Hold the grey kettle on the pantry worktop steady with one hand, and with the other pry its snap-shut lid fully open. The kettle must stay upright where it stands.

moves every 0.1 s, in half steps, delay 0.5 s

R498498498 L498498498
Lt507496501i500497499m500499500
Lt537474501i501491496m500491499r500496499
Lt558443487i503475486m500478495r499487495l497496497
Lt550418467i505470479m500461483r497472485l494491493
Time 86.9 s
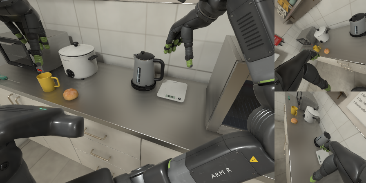C536 R530537356500600500461500592096t515488623i521606624m504606625r487607622l472604602e565546289 L435528339500600500539500408096t515512623i521394624m504394625r487393622l472396602e394529281

Lt510412453i505470475m500465479r496469480l490484486
Lt486438464i503484485r496479484l491484485
Lt480468481m501491491r498489489l493487487
Lt487488493i500497496l497495494
Lt492495498l499497496
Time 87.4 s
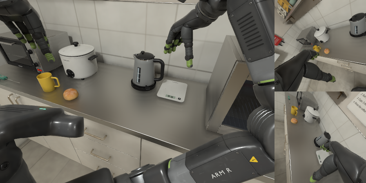C536 R530537356500600500461500592096t515488623i521606624m504606625r487607622l472604602e565546289 L435528339500600500539500408082t565475619i523379617m504378623r487384619l471395602e394529281

R489500514503498495500t500506501i500494501m500494500r500494500l500496502 L500516510504504499500
R474502536508496488500t500511501i500489501m500488500r500488500l500491504 L505540527508512498500i500500499
R456506557513492481500t500511501i500488501m500488500r500488500 L511566547512520498500t501500500
R447510572516490478500t500512500i500488500m500488500r500488500e479484539 L513580558514524497500i500499499
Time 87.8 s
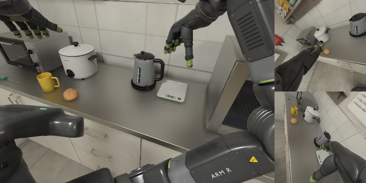C536 R530537356500600500461500592096t515488623i521606624m504606625r487607622l472604602e565546289 L435528339500600500539500408031t560399576i527357598m505347602r483356598l460378586e394529281

R446512580518490476500t500512500i500489500m500488500r500488500l501494503e479488547 L517586564516524497500t499500500i500499499l500501500
R449512581520490476500t500512500i500489500m500488500r500488500l501490503e478492555 L521588565518526497500t498499500i501496495
R450512577520490476500t500505500i500499500m500499500r500495500e477492551 L522586563518526497500
R452512577520490476500t501517499i500492500m500496500r500495500l500491501e475492550 L522586561518526497500
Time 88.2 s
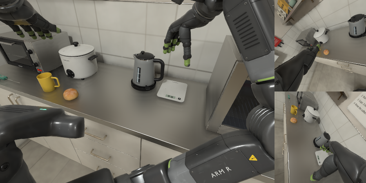C536 R528537360505600504459499591086t515496624i521597626m504598625r487598622l472598605e563543292 L437533342500600504534503406028t556396575i526360601m505347602r483355597l460377585e387532284

R452514577520490476500t500503500i500496500m500496500l500496500e474494552 L522586561518526497500t501500500l500500501
R452516579520490476500t500509499i500494499l500497500e471496549 L522588563518526497500
R455518580520488476500t499496500i500500499e472500552 L525586564518526499500t499500500l499500500
R457518580520488478500i500501500e472502552 L527584564518526499500t497499500
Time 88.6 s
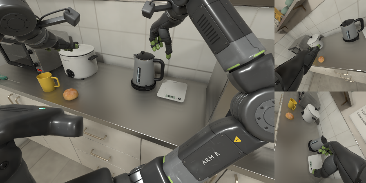C536 R518540378521596517452495588058t515510624i521583626m504583625r488583622l473588609e558541302 L441551356503599515516514402028t556396575i526359601m505347602r483355597l461378585e377541293

R460520577520490478500e474510556 L528582562518526497500l500500499
R462522577520490476500e472510554 L531584563520526496500t499499500
R464524578520490476500e472512552 L531582563520526496500t501500500
R467526580520488476500e472516554 L533582565518526497500l500500501
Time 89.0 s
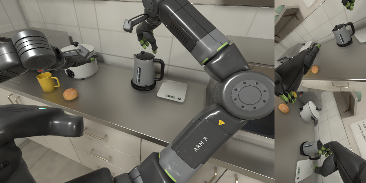C536 R509543395536588531445493583045t515519624i521578625m504580625r488580622l473582609e551539313 L446570370509596525498526403028t557397574i527359600m505347602r483355597l460377586e372552301

R471530581518488476500e474520552 L533580565518526497500t499500500
R475532582520488476500e476526554 L537578566520526498500t500500499l500500501
R481536581520490476500e479530551 L538578568520526498500t501500500
R489542578520490476500e482528544 L540576568518526497500
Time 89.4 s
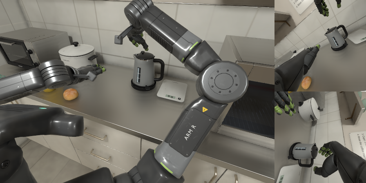C536 R501548413547576545438493578049t515515624i521579625m504580625r488580622l473582609e545541324 L453587384516592535481538409028t555396575i527359600m505347602r483355597l460378585e370566309

R499546578520490476500e487528537 L542574569518526497500
R506550574520488476500 L546570568518524497500l500500499
R514548562518490478500 L544562561518522497500e566566526
R519544545515492483500 L538548550516518497500e563558518
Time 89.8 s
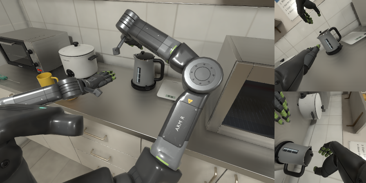C536 R496555433556558559430495571050t515515624i521579625m504580625r488580622l473582609e540545335 L462606400526587543463550421028t555396574i527359600m505347602r483355597l460377586e374581317

R515528526510494488500 L523528534512512498500e549538511
R507510507 L507508515
hold
R497496494
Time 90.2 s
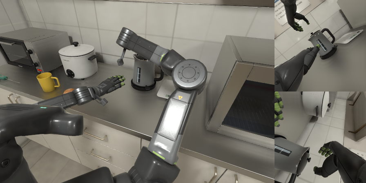C536 R497565449560540569425499566050t515515624i521579625m504580625r488580622l473582609e538551342 L472621414536581546451559435028t556396574i527359600m505347602r483355597l460378585e385594322

hold
hold
hold
R499494496 L501496494
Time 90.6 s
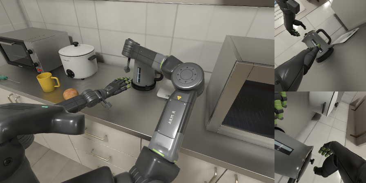C536 R499568453560534572423500564050t515515624i521579625m504580625r488580622l473582609e539553343 L476625418539578548448562441028t556396574i527359600m505347602r483355597l460377585e390598324

L500494492
hold
R499496496
hold
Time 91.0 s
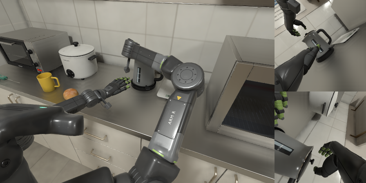C536 R499569453560534572423500564050t515515624i521579625m504580625r488580622l473582609e539553343 L475625419539578548448562441028t556396574i527359600m505347602r483355597l460377585e390599324

R499496496
R499494496 L499496494
Re498510502 Le499504504
R499494496e499516504 L499494494e495510507
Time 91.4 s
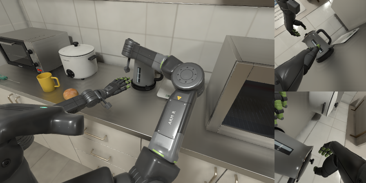C536 R499568453560534572423500564050t515515624i521579625m504580625r488580622l473582609e539553343 L476625418539578548448562441028t556396574i527359600m505347602r483355597l460377585e390599324

Re499522504 Le494516509
R499492496e498524502 Le492516510
Re497530505 Le490520512
R499492496e497534505 L499494496e491522514
R499492496e495536507 Le489522516
Re493538507 Le489524516
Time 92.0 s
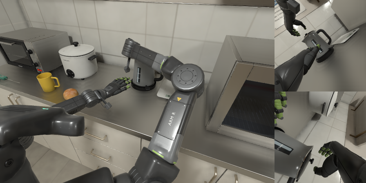C536 R499568453560534572423500564050t515515624i521579625m504580625r488580622l473582609e539555343 L476624418539578548448562441028t556396574i527359600m505347602r483355597l460377585e389600325

Re493540507 Le489526516
Re491540508 Le491526516
Re490542510 Le493526518
Re488544513 Le493528518
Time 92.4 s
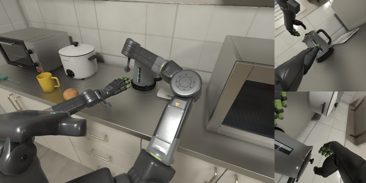C536 R499568453560534572423500564050t515515624i521579625m504580625r488580622l473582609e538562344 L476624418539578548448562441028t556396574i527359600m505347602r483355597l460377585e386605327

Re486544513 Le493528518
Re484544513 L499496496e495528517
R499496496e482544514 Le495530517
R499498496e483542516 L499498496e497528517
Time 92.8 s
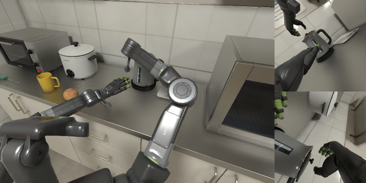C536 R499568453560534572423500564050t515515624i521579625m504580625r488580622l473582609e537570345 L476624418539578548448562441028t556396574i527359600m505347602r483355597l460377585e384610331

Re484536513 Le499524515
R497496496e486528511 L499498496e502520510
R499498496e488520511 Le502518510
R498502498e492514510 L499500496
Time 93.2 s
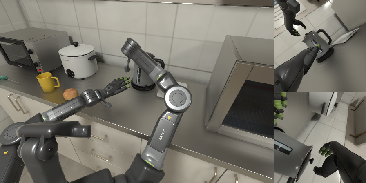C536 R499568453560534572423500564050t515515624i521579625m504580625r488580622l473582609e534579348 L476624418539578548448562441028t556396574i527359600m505347602r483355597l460377585e382616334

R500500498e495508507
hold
hold
hold
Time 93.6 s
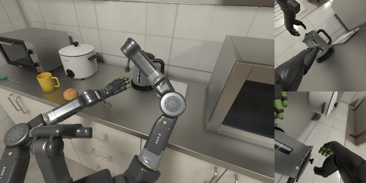C536 R499568453560534572423500564050t515515624i521579625m504580625r488580622l473582609e532585349 L476624418539578548448562441028t556396574i527359600m505347602r483355597l460377585e381619336

L498500498
L498500498
R498502500 L498502498
R498502498e504492501 Le504498497
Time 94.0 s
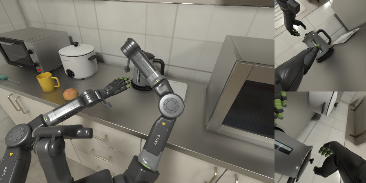C536 R499567452560534572423500564050t515515624i521579625m504580625r488580622l473582609e531585349 L476624418539578549448562441028t556396574i527359600m505347602r483355597l460377585e381620336

R498502498e510480498 L498502498e505488493
Re513468493 Le508480488
Re511466496 L499502496e508482488
Re511464496 Le510482488
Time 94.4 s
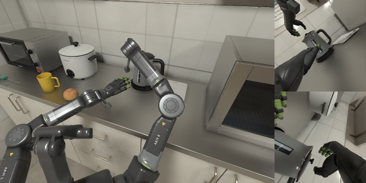C536 R499568453560534572423500564050t515515624i521579625m504580625r488580622l473582609e531585349 L476625418539578548448562441028t556396574i527359600m505347602r483355597l460377585e381620337

R498502500e509466496 L498500498e510482488
R498498498e507470497 Le510482488
R499496496e504480497 L499498496
Re502488500 L499496496
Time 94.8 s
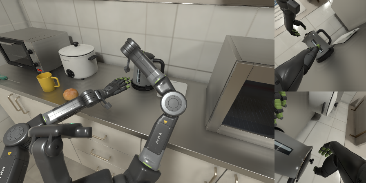C536 R499568453560534572423500564050t515515624i521579625m504580625r488580622l473582609e534579348 L476625418539578549448562441028t556396574i527359600m505347602r483355597l460377585e382616334

hold
hold
hold
L499496496
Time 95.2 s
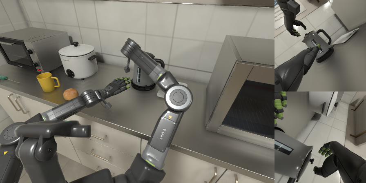C536 R499568453560534572423500564050t515515624i521579625m504580625r488580622l473582609e536573346 L476625418539578548448562441028t556396574i527359600m505347602r483355597l460377585e383612332

hold
R502498502500502500500t500505500i500495500m500495500r500495500l500495500 L504510501
R509506515500508500500 L514538509500498500500
R513512524500514500500i500495500m500495500r500495500 L522558516
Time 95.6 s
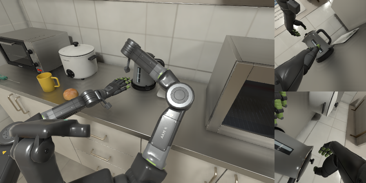C536 R499568453560534572423500564050t515515624i521579625m504580625r488580622l473582609e536572346 L476625418539578548448562441028t556396574i527359600m505347602r483355597l460377585e383612332

R517514525502514500500t500504500i500495500m500496500r500496500l500496500 L524554520500498500500
R518510521502512500500i500498500m500499500 L520536519
R517508515502512500500t501512498i500494499m500497499r500498500 L517520513502498500500
R513506512500510500500t500499500i500499500m500499500e488514521 L512512510
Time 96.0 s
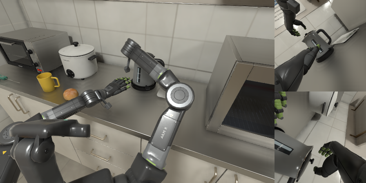C536 R500568453561534572424500565045t515517624i521577625m504577625r488577622l473579609e535572347 L476626419539578548448562441028t556396574i527359600m505347602r483355597l460377585e385614332

R510508510500506500500t501507499i500495499m500497499e496520521 L509506506
R509506506500504500500t500496501i500502500m500500501e499516516 L505504503
L502498500
hold
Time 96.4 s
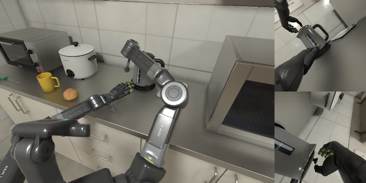C536 R504572459567534566430500572036t515522624i521572625m504573625r488573622l473574609e532573349 L481637423538579549449562440028t556396574i527359600m505347602r483355597l460377585e391620334

hold
Rt500504500i500497500m500494499r500495500l500495500
L499498496
Rt500505500i500497500m500494499r500495500l500495500
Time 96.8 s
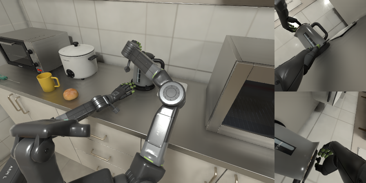C536 R506574461570534562434500575030t515526624i521569625m504571625r488572622l473574609e532575352 L483639425538578549449562440028t556396574i527359600m505347602r483355597l460377585e394620334

Rt500504500i500497500m500495500r500495500l500495500
Rt500504500i500497500m500496500r500495500l500495500
Rt500499500i500497500m500496500r500495500l500495500
Ri500497500m500495500r500495500l500495500
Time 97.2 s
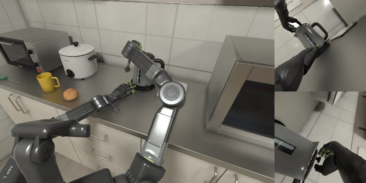C536 R506573461570534562434500575029t515525624i521570625m504569625r488570622l473572609e532575352 L483638425538578549449562440028t556396574i527359600m505347602r483355597l460377585e394620334

Ri500497500r500495500l500495500
Ri500497500m500501500r500495500l500495500
Ri500497501r500494500l500494500
Ri500496501m500501500r500494500l500494500
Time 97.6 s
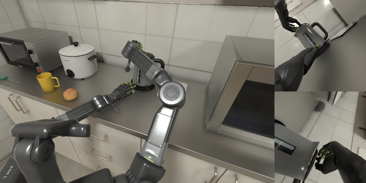C536 R506573461570534562434500575020t515529625i521566625m504563625r488563622l472565609e532575352 L483638425538578549449562440028t556396574i527359600m505347602r483355597l460377585e394620334

Ri500495500r500495500l500495500
Ri500493499
Rt500507499i500495498m500498499r500502500l500502500
Rt501517496i499492497m500496498
